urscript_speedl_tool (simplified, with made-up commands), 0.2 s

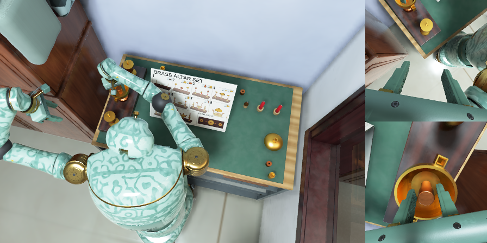R -362 1299 663, 0 100 -1, -93 0 -37, 37. L -535 1034 426, 28 95 15, 45 1 -89, 58. Base. Camera 1444, -2 94 35, 100 2 0

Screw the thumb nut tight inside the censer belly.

right: speedl(in_tool([0.004, -0.001, 0.000, -0.01, -0.06, -0.56]), a=5)
right: rq_move(170)
left: speedl(in_tool([0.000, 0.000, 0.000, 0.00, 0.00, 0.00]), a=5)
left: rq_move(121)
set_base([0.000, 0.000, 0.00])
